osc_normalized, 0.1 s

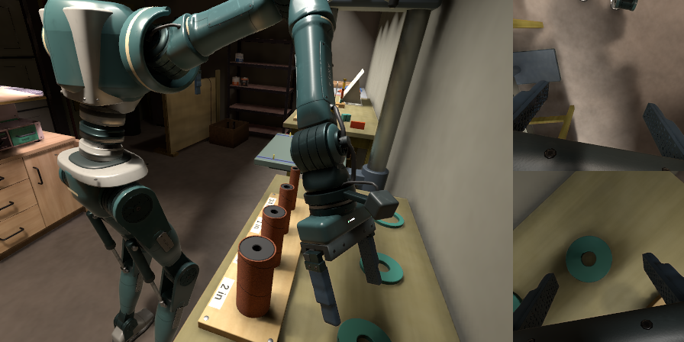R -62 -747 102, -14 -47 -87, -97 24 2, 98. L 334 54 242, 0 0 -100, 0 100 0, 110. Base. Camera -367 -781 408, 74 52 -43, 59 -80 6

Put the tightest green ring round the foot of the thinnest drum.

[0.010, -0.040, -0.023, -0.027, -0.010, -0.060, -0.84, 0.000, 0.000, 0.000, 0.000, 0.000, 0.000, -1.00, 0.000, 0.000, 0.000]
